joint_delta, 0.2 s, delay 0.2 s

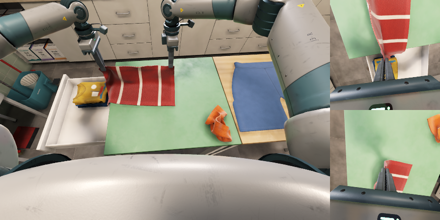R joints 93 12 -106 74 -77 80 -35, 657 -31 951, -13 -1 -99, -99 -7 13, 3. L joints 83 47 -89 88 -90 91 -45, 633 335 952, -12 -1 -99, -99 -7 12, 3. Torso joints 763. Base. Head 0 63. Camera 120 2 1467, 45 0 -89, 0 -100 0

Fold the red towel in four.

R478481495444483484467501 L483477497450481473473501 B500500500
